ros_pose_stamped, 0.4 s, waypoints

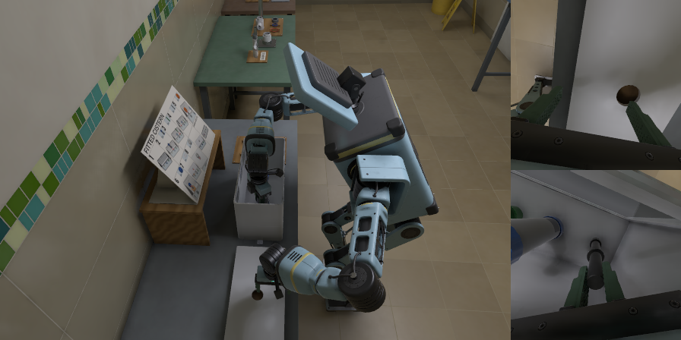R 437 88 168, 0 0 -100, -55 83 0, 21. L 369 420 72, 1 -1 -100, 100 -1 1, 98. Base. Camera 338 1028 1264, 8 -71 -70, -100 -8 -4
right_pose: {position: {x: 0.4373, y: 0.0884, z: 0.1676}, orientation: {x: -0.288, y: 0.958, z: 0.001, w: 0.001}}
right_gripper: {position: 0.0208}
left_pose: {position: {x: 0.3691, y: 0.4202, z: 0.0719}, orientation: {x: 0.710, y: 0.704, z: 0.000, w: 0.006}}
left_gripper: {position: 0.0976}
base: {forward: 0.0000, left: 0.0000, turn_left: 0.000}

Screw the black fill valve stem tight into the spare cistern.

right_pose: {position: {x: 0.4361, y: 0.0880, z: 0.1666}, orientation: {x: 0.136, y: 0.991, z: -0.003, w: -0.001}}
right_gripper: {position: 0.0000}
left_pose: {position: {x: 0.3690, y: 0.4202, z: 0.0720}, orientation: {x: 0.710, y: 0.704, z: 0.001, w: 0.006}}
base: {forward: 0.0000, left: 0.0001, turn_left: 0.000}
